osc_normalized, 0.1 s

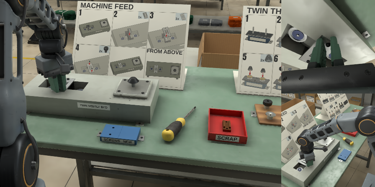R 500 74 74, -1 0 -100, -76 65 1, 13. Base. Camera -324 -314 516, 87 13 -48, 15 -99 -1

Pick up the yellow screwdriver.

[0.000, 0.000, 0.000, 0.000, 0.000, 0.000, 0.52, 0.000, 0.000, 0.000]
